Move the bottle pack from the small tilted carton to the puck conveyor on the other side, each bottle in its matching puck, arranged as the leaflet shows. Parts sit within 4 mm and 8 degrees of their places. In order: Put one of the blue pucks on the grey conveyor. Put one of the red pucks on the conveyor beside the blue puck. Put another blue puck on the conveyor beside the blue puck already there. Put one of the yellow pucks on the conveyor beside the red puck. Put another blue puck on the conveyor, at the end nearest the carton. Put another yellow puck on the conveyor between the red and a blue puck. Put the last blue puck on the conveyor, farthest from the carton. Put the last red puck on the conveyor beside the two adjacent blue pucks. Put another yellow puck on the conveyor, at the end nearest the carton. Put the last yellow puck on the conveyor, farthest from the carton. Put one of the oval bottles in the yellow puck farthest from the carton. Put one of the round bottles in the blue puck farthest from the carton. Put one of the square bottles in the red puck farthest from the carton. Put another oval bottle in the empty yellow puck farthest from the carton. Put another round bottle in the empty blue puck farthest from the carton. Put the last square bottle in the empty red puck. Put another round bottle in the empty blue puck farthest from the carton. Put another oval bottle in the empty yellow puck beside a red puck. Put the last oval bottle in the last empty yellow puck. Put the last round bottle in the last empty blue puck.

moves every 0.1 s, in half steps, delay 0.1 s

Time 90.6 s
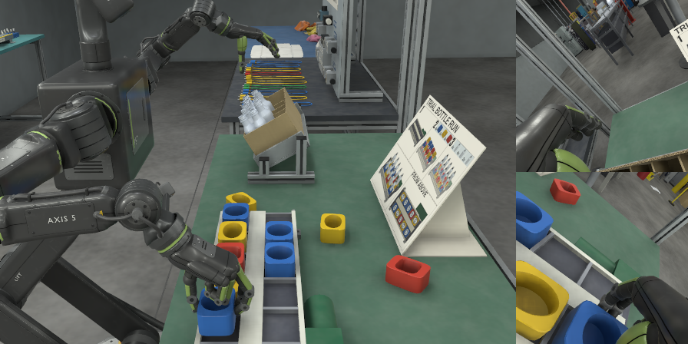C523 R479635428500600501600500497054t515512625i524581625m506581625r490542556l478542551e380588420 L500579648529595510410531470096t515512623i521394624m504394625r487393622l472396602e414579681

hold
hold
R504500501
Rt500524496i500488499r500501499
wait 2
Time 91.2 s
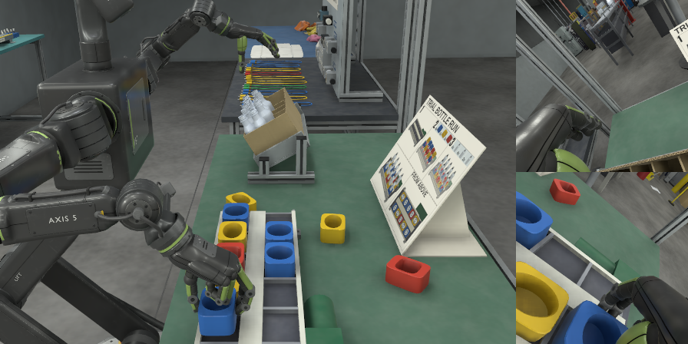C523 R479635428500600501600500497054t515512625i524581625m506581625r490542556l478542551e381588420 L500579648529595510410531470096t515512623i521394624m504394625r487393622l472396602e414579681

R507506501497500500500
R510512500
R507516501
R503514500
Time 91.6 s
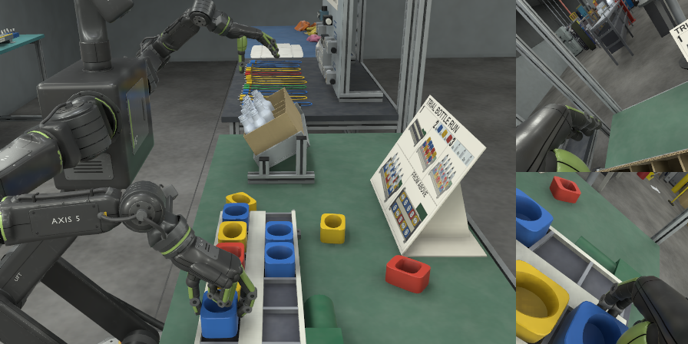C523 R480637428500600499600500497054t514512624i524580625m507581625r490543556l478542551e382588419 L500579648529595510410531470096t515512623i521394624m504394625r487393622l472396602e414579681

R500514500e499508502
R502512501
Rt503524496
hold
